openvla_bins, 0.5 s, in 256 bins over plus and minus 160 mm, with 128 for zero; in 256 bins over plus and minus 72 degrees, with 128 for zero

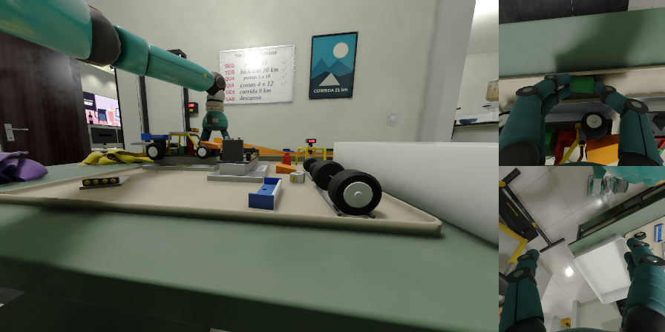R 304 -232 -95, 0 99 15, -83 -9 56, 126, tips 0 -75 146, 12 74 147, -12 74 147. L -117 -35 577, -1 99 15, 96 6 -29, 33, tips 0 26 146, 12 -24 147, -12 -24 147. Base. Head 34 9. Camera 935, 0 -99 -15

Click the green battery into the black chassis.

128 128 128 128 128 128 255 128 128 128 128 128 128 128 128 128 128 119 127 128 128 128 29 128 106 117 128 145 121 128 145 121 128 128 128 128 128
